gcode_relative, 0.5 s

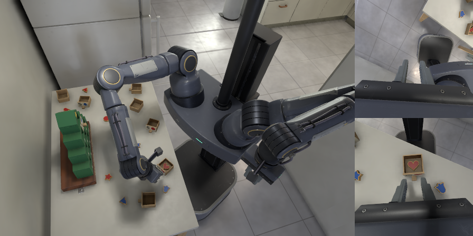R 383 23 62, -50 -4 -87, -7 100 0, 30. L 236 324 294, 0 0 -100, 0 -100 0, 25. Base. Camera 661 361 1012, -45 -41 -80, -73 67 7

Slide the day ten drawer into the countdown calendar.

T1 G91 G1 X-3.2 Y-0.1 Z-9.2
